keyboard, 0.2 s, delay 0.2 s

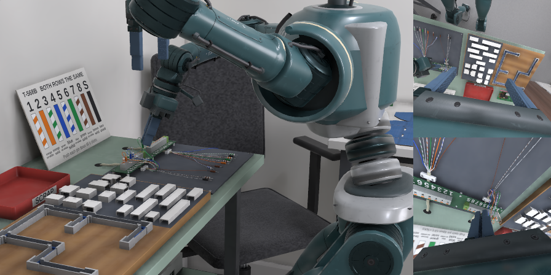R -143 501 1605, -35 93 -13, 34 0 -94, 4. L -108 250 1339, 0 100 0, -35 0 -94, 110. Base. Camera 1376, 0 29 96, 100 -1 0

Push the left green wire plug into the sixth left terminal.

R> a3 f1 w2 k1 q1 j1 x4
